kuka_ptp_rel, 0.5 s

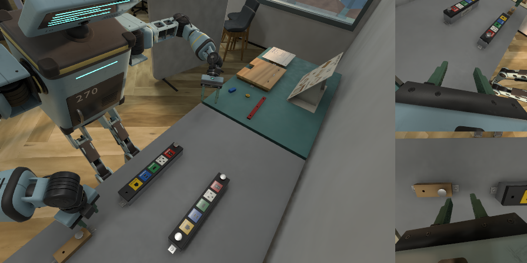R joints 89 64 -75 113 -101 88 -144, 439 -324 91, 0 2 -100, -22 98 2, 42. L joints 107 94 -99 112 -49 46 -67, 430 384 166, 38 -66 -65, -87 -49 -1, 60. Torso joints 442. Base. Camera 811 -338 805, -34 58 -74, 80 59 10

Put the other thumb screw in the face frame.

R: PTP_REL {A1 -2.98, A2 4.80, A3 -0.21, A4 -3.75, A5 -0.27, A6 -4.48, A7 -9.82}
